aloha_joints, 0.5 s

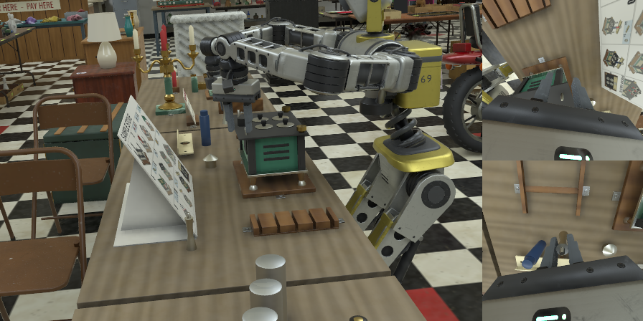R joints 102 55 -102 93 -80 96 22, 444 -308 149, -15 -5 -99, -26 96 -1, 18. L joints 101 42 -89 98 -76 95 -63, 444 162 206, -5 -8 -100, 87 -50 0, 37. Torso joints 356. Base. Camera 575 1597 596, -9 -94 -32, -99 11 -6
[1.759, 0.731, -1.547, 1.707, -1.325, 1.660, -1.097, 0.34, 1.786, 0.956, -1.787, 1.619, -1.400, 1.679, 0.383, 0.17, 0.356, 0.000, 0.000, 0.000]

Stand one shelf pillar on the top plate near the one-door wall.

[1.726, 0.795, -1.648, 1.378, -1.493, 1.631, -1.514, 0.34, 1.903, 0.708, -1.718, 1.684, -1.213, 1.736, 0.708, 0.00, 0.355, 0.000, 0.000, 0.000]
